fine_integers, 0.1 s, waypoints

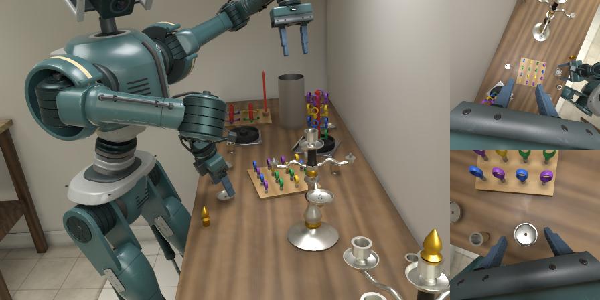R 248 91 843, 20 26 -94, 77 -63 -1, 76. L 421 298 1185, 17 -29 -94, -86 -51 0, 44. Base. Camera 708 -873 1439, -38 83 -41, 92 37 -10
24835,9131,84292,-26719,-12601,-4521,7648,42089,29837,118537,25553,-14576,4389,4443,0,0,0

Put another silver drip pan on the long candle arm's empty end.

24887,9210,83331,-26703,-12600,-4533,7648,42079,29845,118518,25490,-14680,4351,4443,0,9,-1
